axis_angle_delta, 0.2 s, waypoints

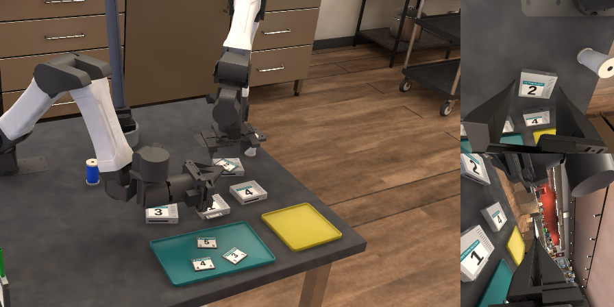R 366 108 117, -1 100 0, 2 0 100, 2. L 195 216 43, 7 9 -99, 22 97 10, 75. Camera 1405 -461 857, -75 43 -51, 44 89 11

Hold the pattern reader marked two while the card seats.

right gripper: 0.0
left position: -0.1 0.1 -0.9; rotation: -0.42 0.05 -0.91 0.1
